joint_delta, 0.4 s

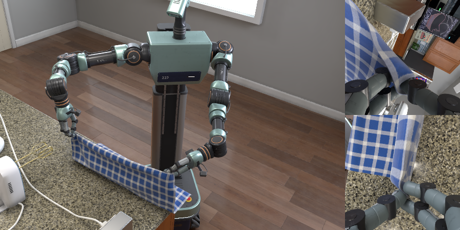R joints 10 84 92 93 -96 34, 437 -539 1081, 7 17 -98, 86 -50 -3, 0, tips 0 -4 144, 12 9 145, -12 4 148. L joints 63 -16 25 68 -56 121, 745 -152 1093, 34 -92 -21, 43 -5 90, 0, tips 0 4 145, 12 -5 148, -12 -4 147. Torso joints 739. Camera 1742 -362 2061, -81 17 -56, 17 98 6

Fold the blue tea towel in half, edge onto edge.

R495465461588429533501t500509496i500496499m500489494 L474517541482428451500t500487493i500513494m500511495
